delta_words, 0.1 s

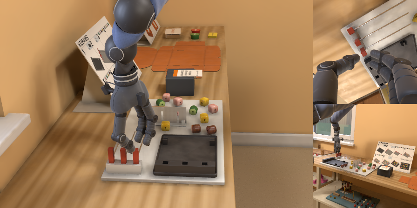R -75 543 996, 7 99 9, 63 -11 77, 24, tips 0 -24 177, 15 22 178, -15 23 178. Base. Camera 651, -2 40 92, 100 4 0

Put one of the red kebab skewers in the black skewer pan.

R left 1 down 21 near 2 close 3t500502500i500498500m500498499 B500500500
